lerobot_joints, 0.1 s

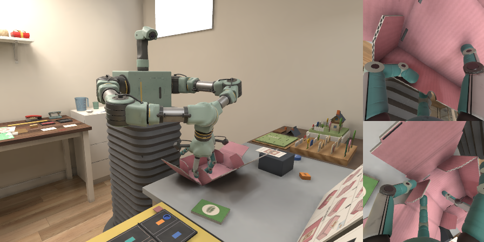R joints 82 24 -86 76 -118 109 85, 530 -100 867, -21 14 -97, -36 91 21, 91, tips 0 -26 147, 95 55 129, -22 13 147. L joints 91 16 -109 100 -111 92 27, 419 53 829, -17 8 -98, 87 -46 -18, 65, tips 0 88 145, 17 -9 108, -13 -8 148. Torso joints 333. Base. Camera 1033 -678 1236, -70 67 -22, 69 72 1
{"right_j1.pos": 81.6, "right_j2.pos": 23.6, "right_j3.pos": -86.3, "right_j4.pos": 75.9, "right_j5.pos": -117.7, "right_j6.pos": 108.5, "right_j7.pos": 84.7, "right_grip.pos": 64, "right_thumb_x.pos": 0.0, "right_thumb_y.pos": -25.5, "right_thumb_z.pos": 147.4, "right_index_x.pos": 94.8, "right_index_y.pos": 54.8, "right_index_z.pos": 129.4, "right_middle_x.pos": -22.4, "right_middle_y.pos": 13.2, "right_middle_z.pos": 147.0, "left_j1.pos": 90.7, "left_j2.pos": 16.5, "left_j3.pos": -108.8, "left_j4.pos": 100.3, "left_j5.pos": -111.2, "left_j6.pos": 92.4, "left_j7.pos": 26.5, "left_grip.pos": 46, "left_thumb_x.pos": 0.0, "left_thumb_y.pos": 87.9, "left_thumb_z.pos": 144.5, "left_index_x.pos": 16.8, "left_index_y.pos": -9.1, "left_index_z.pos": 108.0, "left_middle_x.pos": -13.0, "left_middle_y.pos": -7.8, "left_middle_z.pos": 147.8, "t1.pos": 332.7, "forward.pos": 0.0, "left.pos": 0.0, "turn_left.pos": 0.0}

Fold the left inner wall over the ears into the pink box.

{"right_j1.pos": 81.7, "right_j2.pos": 23.4, "right_j3.pos": -86.3, "right_j4.pos": 75.6, "right_j5.pos": -117.6, "right_j6.pos": 108.6, "right_j7.pos": 84.5, "right_grip.pos": 54, "right_thumb_x.pos": 0.0, "right_thumb_y.pos": -11.6, "right_thumb_z.pos": 145.8, "right_index_x.pos": 94.7, "right_index_y.pos": 54.8, "right_index_z.pos": 129.5, "right_middle_x.pos": -12.0, "right_middle_y.pos": 6.7, "right_middle_z.pos": 144.9, "left_j1.pos": 90.1, "left_j2.pos": 15.3, "left_j3.pos": -109.9, "left_j4.pos": 97.0, "left_j5.pos": -109.1, "left_j6.pos": 94.0, "left_j7.pos": 23.4, "left_grip.pos": 35, "left_thumb_x.pos": 0.0, "left_thumb_y.pos": 78.1, "left_thumb_z.pos": 148.3, "left_index_x.pos": 16.7, "left_index_y.pos": -9.3, "left_index_z.pos": 108.0, "left_middle_x.pos": -4.3, "left_middle_y.pos": -2.5, "left_middle_z.pos": 143.6, "t1.pos": 332.4, "forward.pos": 0.2, "left.pos": -0.2, "turn_left.pos": 0.0}
